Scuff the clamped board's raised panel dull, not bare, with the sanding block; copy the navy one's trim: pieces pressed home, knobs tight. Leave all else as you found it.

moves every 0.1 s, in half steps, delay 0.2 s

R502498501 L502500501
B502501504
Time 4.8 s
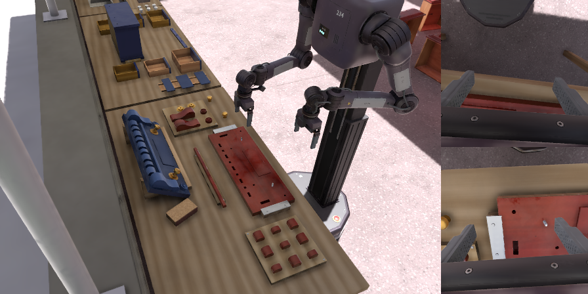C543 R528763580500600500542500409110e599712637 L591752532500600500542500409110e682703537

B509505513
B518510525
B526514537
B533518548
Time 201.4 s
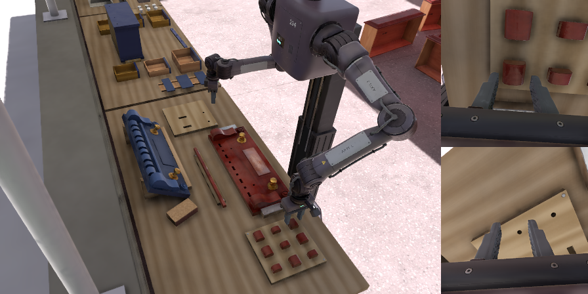C543 R492765620500600501493501400037e574708625 L570777444500600501408501462043e626657444

hold
hold
hold
L504508501
L506516499
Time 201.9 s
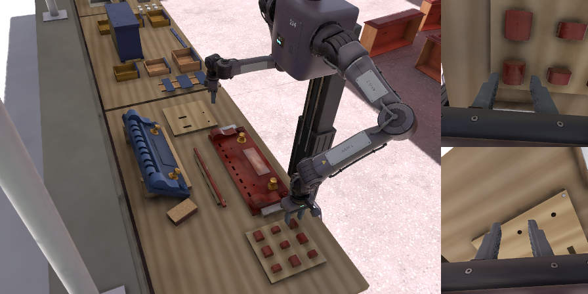C543 R492765620500600501493501400037e574708625 L570776444500600501408501462043e626657444

L504522501
L502522501
L501518503
L501512503
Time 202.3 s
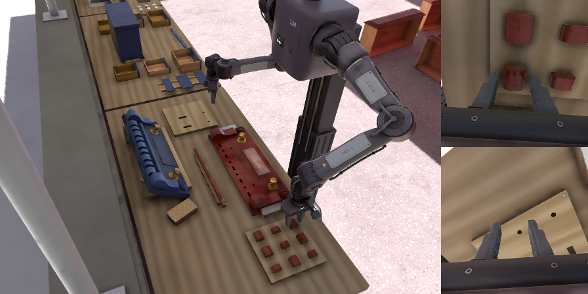C543 R492765620500600501493501400037e574708625 L571781444500600501407501462043e626661445

L501504503
L501500503
hold
hold
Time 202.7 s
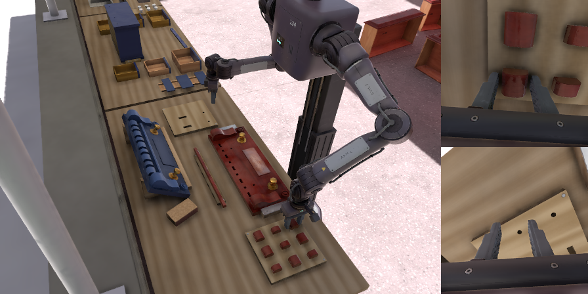C543 R492765620500600501493501400037e574708625 L571783444500600501407501462043e626663446

L501498503499500502460
L501498503499500502460
L502498501500500500460
hold
L501498503498500499464
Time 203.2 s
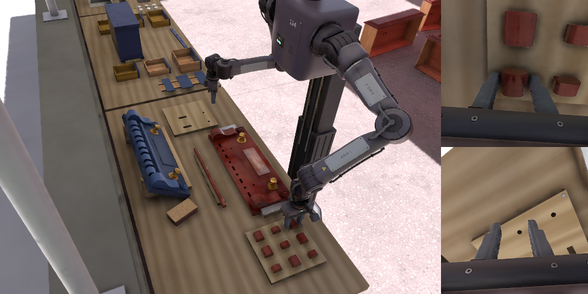C543 R492765620500600501493501400037e574708625 L570783444500600501407500462043e626662446

hold
L502496504500500500500
L502480504
L499460504
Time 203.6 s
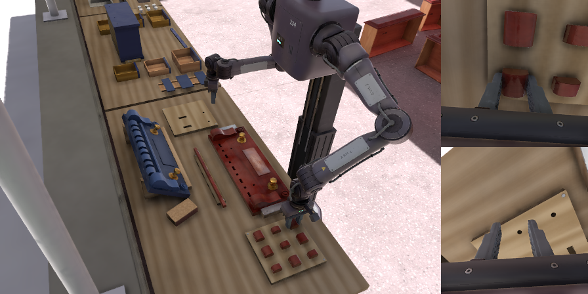C543 R492765620500600501493501400037e574708625 L570783444500600500407500462033e626662446

L493442514
L483432529
L463448562
L445472593
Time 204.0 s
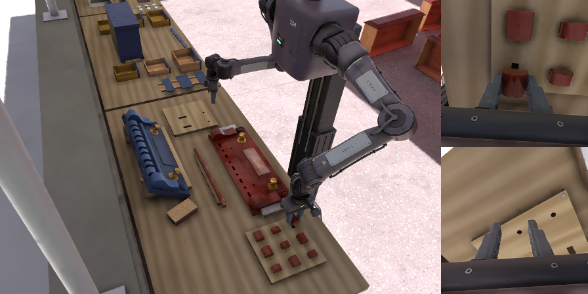C543 R492765620500600501493501400037e574708625 L569773446500600500408500462033e625653443

L435490608
L431500610
L430504612
L429504614e429596542
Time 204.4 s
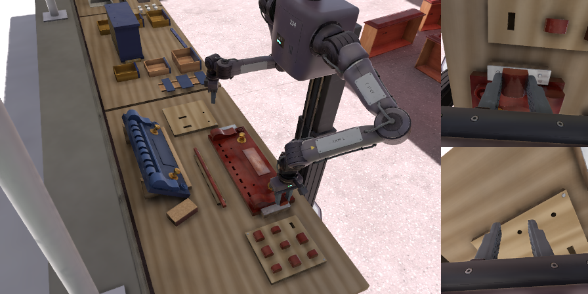C543 R492765620500600500493501400037e574708625 L557768466500600500408500462033e621671448

L431504615e406568529
L432502613e387546521
L432502613e376532523
L432504613e370520529
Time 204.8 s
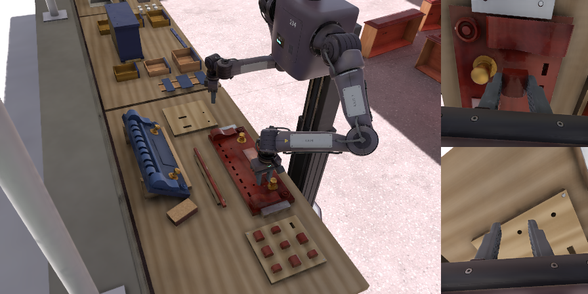C543 R492765620500600501493501400037e574708625 L541769491500600500407500462033e601688456

L433504612e366508538
L435504613e365496547
L435502613e365484559
L435502613e370472569
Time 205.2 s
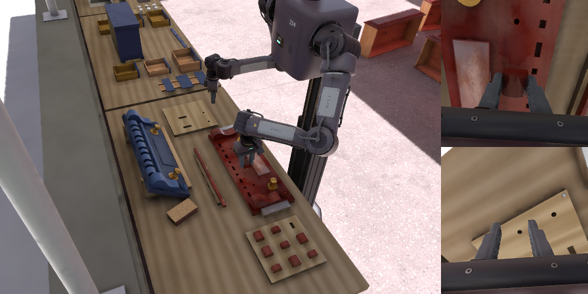C543 R492765620500600501493501400037e574708625 L525771516500600500408500462033e571690464

L435504613e379464585
L435504608e404472597
L443508597e439488599
L454514580
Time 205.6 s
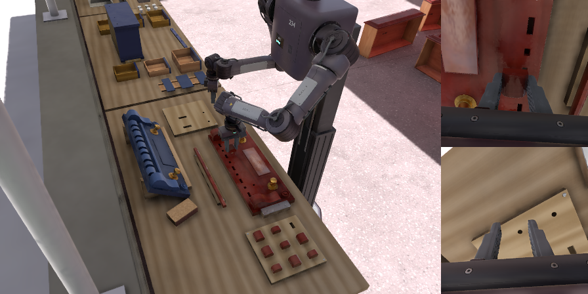C543 R492765620500600500493500400037e574708625 L510772540500600500408500462033e545684483

L474522545
L494528516
L503518499
hold
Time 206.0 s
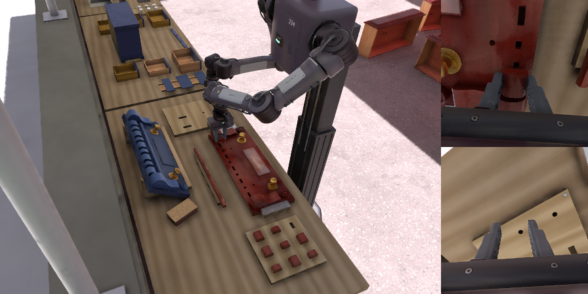C543 R492765620500600500493500400037e574708625 L501776555500600500408500462033e541684497

hold
hold
hold
hold
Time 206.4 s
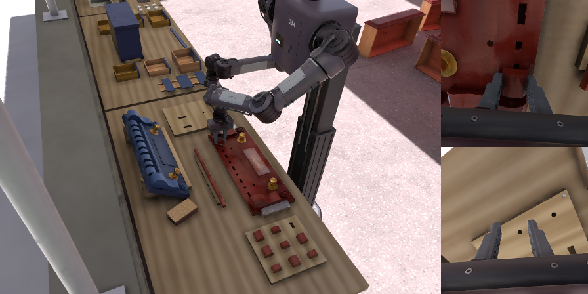C543 R492765620500600500493500400037e574708625 L501778554500600500408500462033e541684497

L504500498
hold
hold
L502498497
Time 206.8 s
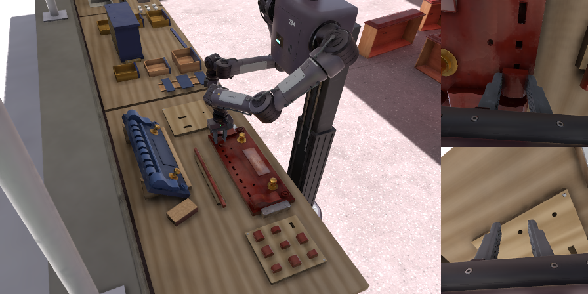C543 R492765620500600500493500400037e574708625 L501778555500600500408500462033e541684497

hold
hold
L502498494
L502498489
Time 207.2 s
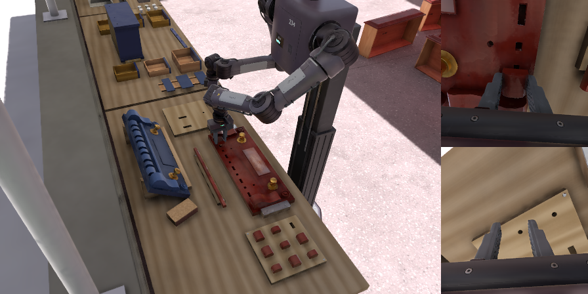C543 R492765620500600500493500400037e574708625 L501778554500600500408500462033e541684496

hold
L502498497
hold
hold
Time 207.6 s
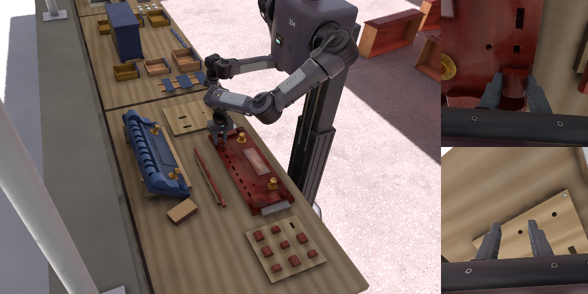C543 R492765620500600500493500400037e574708625 L501778553500600500408500462033e541684495

L503510499500502500500
L503520499
L506518499
L504510498
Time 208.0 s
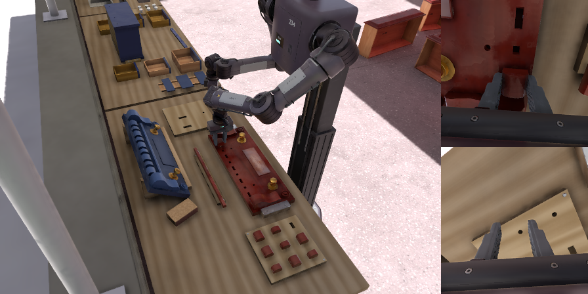C543 R492765620500600500493500400037e574708625 L501780553500600500407500463033e541685496

hold
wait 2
L503506499
L503510499
L503514499
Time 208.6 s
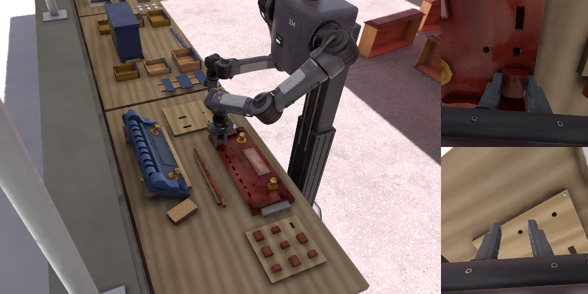C543 R492765620500600500493500400037e574708625 L501781553500600500407500463033e542685497

L503516499
L504518498
L504514498
L504510498
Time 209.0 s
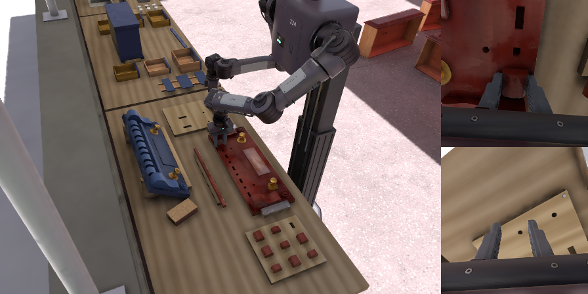C543 R492765620500600500493500400037e574708624 L501782553500600500407500463033e542685497

L504504498
L504498498
L503494499
hold
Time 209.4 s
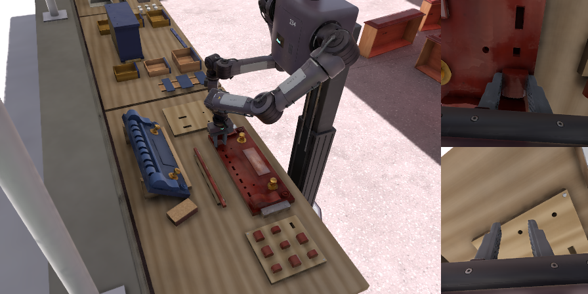C543 R492765620500600500493500400037e574708625 L501782553500600500407500463033e542685496

hold
L503494499500500500511
hold
hold
hold
